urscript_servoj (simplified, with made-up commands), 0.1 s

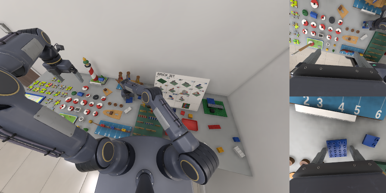R joints -32 97 5 32 -24 64 40, 541 185 16, 0 0 -100, 10 -100 0, 78. L joints 10 12 -16 77 -15 83 -24, 416 456 397, 0 0 -100, 0 -100 0, 110. Torso joints 564. Base. Camera 45 7 806, 56 3 -83, 6 -100 0
right: servoj([-0.5664, 1.6998, 0.0870, 0.5536, -0.4222, 1.1192, 0.6976])
right: rq_move(75)
left: servoj([0.1712, 0.2147, -0.2766, 1.3422, -0.2608, 1.4442, -0.4236])
left: rq_move(0)
set_torso([0.564])
set_base([0.000, 0.000, 0.0000])

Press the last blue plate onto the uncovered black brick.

right: servoj([-0.5666, 1.7143, 0.0877, 0.5286, -0.4210, 1.1302, 0.6923])
right: rq_move(167)
set_base([0.000, 0.000, -0.0001])
